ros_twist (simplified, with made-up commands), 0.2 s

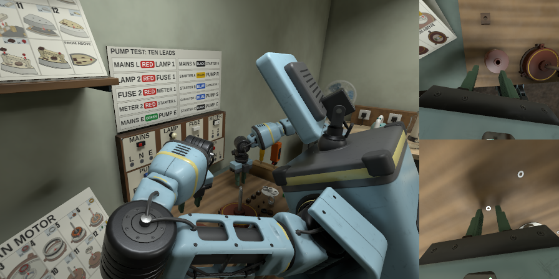R 554 -226 50, -1 -1 -100, -25 -97 2, 28. L 422 251 219, 24 -7 -97, -26 -97 0, 45. Base. Camera -31 664 651, 63 -70 -33, -74 -67 1

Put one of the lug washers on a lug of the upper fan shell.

right_twist: {linear: {x: 0.005, y: 0.004, z: -0.025}, angular: {x: 0.00, y: 0.00, z: 0.00}}
right_gripper: {position: 0.028}
left_twist: {linear: {x: 0.000, y: 0.000, z: 0.000}, angular: {x: 0.00, y: 0.00, z: 0.00}}
left_gripper: {position: 0.045}
cmd_vel: {linear: {x: 0.000, y: 0.000}, angular: {z: 0.00}}
